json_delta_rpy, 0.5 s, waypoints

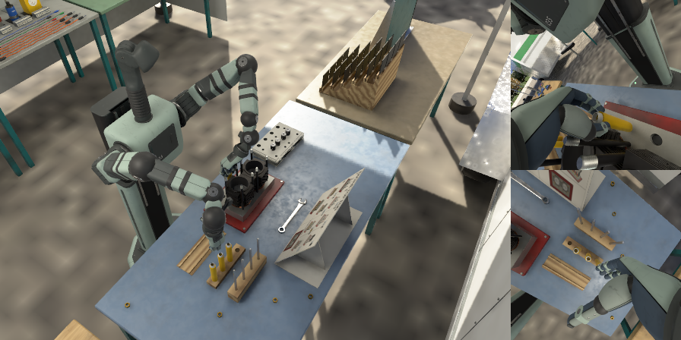R 497 -196 282, -76 25 -60, 59 -14 -80, 81, tips 13 -11 103, 17 89 104, 3 89 105, -10 90 102. L 323 148 157, -2 0 -100, 50 87 -1, 16, tips 12 -24 104, 20 -52 105, 5 -53 106, -8 -36 46. Base. Camera 1061 -746 1428, -38 56 -74, 84 55 -1

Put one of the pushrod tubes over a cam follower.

{"right": {"position": {"x": -0.4, "y": 0.4, "z": 0.2}, "rotation": {"roll": -0.3, "pitch": 0.7, "yaw": 0.1}, "thumb": {"thumb_x": 0.1, "thumb_y": 0.8, "thumb_z": 0.5}, "index": {"index_x": 0.0, "index_y": 0.3, "index_z": -0.6}, "middle": {"middle_x": 0.1, "middle_y": -0.6, "middle_z": 0.5}, "ring": {"ring_x": 0.0, "ring_y": -0.5, "ring_z": -0.1}}, "left": {"position": {"x": -0.8, "y": 0.3, "z": -2.6}, "rotation": {"roll": -0.5, "pitch": -0.4, "yaw": -0.4}, "grip": 0.26, "thumb": {"thumb_x": 0.0, "thumb_y": 3.5, "thumb_z": 0.1}, "index": {"index_x": 0.1, "index_y": -3.3, "index_z": 0.0}, "middle": {"middle_x": 0.0, "middle_y": -3.4, "middle_z": 0.1}, "ring": {"ring_x": 0.0, "ring_y": 0.4, "ring_z": 0.4}}, "base": {"forward": -0.6, "left": -0.2, "turn_left": 0.0}}
